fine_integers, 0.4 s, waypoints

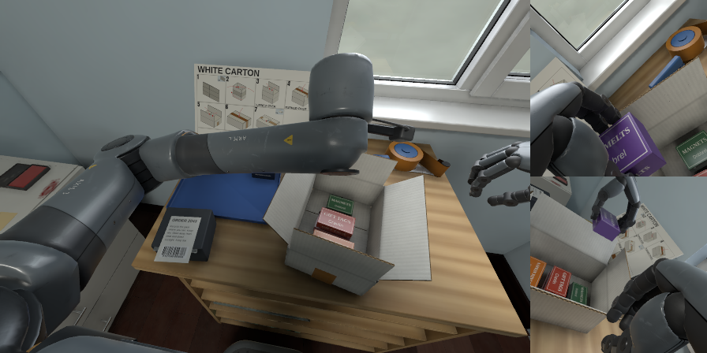R 433 -343 242, 11 15 -98, 54 82 18, 14, tips 17 32 123, 25 61 125, 6 62 124, -14 62 121. L 496 -70 237, 2 0 -100, -98 18 -2, 50, tips 17 -15 123, 27 -82 125, 6 -82 124, -16 -81 121. Base. Camera 128 12 559, 66 11 -74, 16 -99 0
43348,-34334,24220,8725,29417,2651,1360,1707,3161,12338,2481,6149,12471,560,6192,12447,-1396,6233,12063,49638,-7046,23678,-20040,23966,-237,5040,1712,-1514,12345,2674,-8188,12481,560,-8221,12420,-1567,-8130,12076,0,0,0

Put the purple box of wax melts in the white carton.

43360,-34329,24210,8725,29414,2667,1364,1651,3104,12404,2499,6142,12473,560,6189,12510,-1422,6226,12066,46045,-12717,19580,-19393,24523,-312,3572,1907,-4097,11834,2489,-6442,12263,560,-7726,12328,-1560,-7756,12093,-1,0,1
